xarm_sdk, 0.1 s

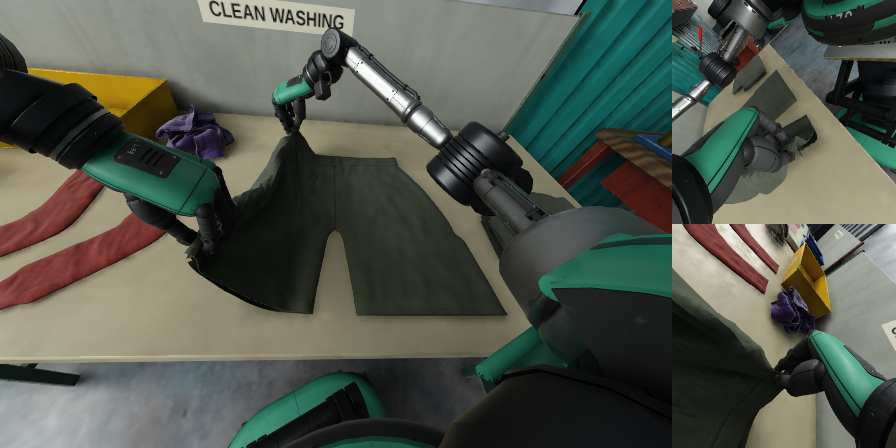R 715 -197 919, 19 -4 -98, 51 86 6, 0, tips 14 36 125, 21 50 126, 2 50 126, -12 47 122, -28 49 110. L 372 23 970, -1 -2 -100, 45 89 -2, 0, tips 15 -35 125, 23 -51 126, 2 -50 127, -13 -47 122, -28 -49 109. Base. Head -26 40. Camera 161 -37 1224, 55 -33 -77, -43 -90 9
right.set_servo_cartesian([715.5, -196.5, 919.3, 176.4, 10.9, 148.6])
right.set_gripper_position(0)
right.move_thumb(14.1, 36.0, 125.0)
right.move_index(21.0, 50.5, 125.7)
right.move_middle(2.2, 50.3, 126.4)
right.move_ring(-12.5, 46.6, 122.1)
right.move_little(-28.0, 49.2, 109.6)
left.set_servo_cartesian([372.3, 22.7, 970.4, -178.8, -0.1, 153.5])
left.set_gripper_position(4)
left.move_thumb(15.2, -35.0, 125.4)
left.move_index(23.0, -51.2, 125.7)
left.move_middle(1.8, -49.6, 126.7)
left.move_ring(-12.8, -47.5, 121.7)
left.move_little(-27.8, -49.3, 109.4)
base.move(0.0, 0.0, 0.0)
head.move(-25.9, 40.1)

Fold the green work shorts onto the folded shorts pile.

right.set_servo_cartesian([713.6, -198.6, 923.8, 175.9, 10.9, 149.5])
right.set_gripper_position(1)
right.move_thumb(20.4, 77.9, 102.6)
right.move_index(18.5, 26.4, 113.7)
right.move_middle(4.9, 37.6, 119.4)
right.move_ring(-12.5, 46.5, 122.1)
right.move_little(-27.9, 49.6, 109.5)
left.set_servo_cartesian([362.3, 7.8, 986.0, -179.3, -0.1, 154.5])
left.set_gripper_position(0)
left.move_thumb(17.6, -60.5, 115.6)
left.move_index(20.4, -39.9, 120.8)
left.move_middle(4.2, -40.8, 122.2)
left.move_ring(-12.8, -47.4, 121.7)
left.move_little(-27.8, -49.2, 109.4)
base.move(0.0, 0.2, 0.0)
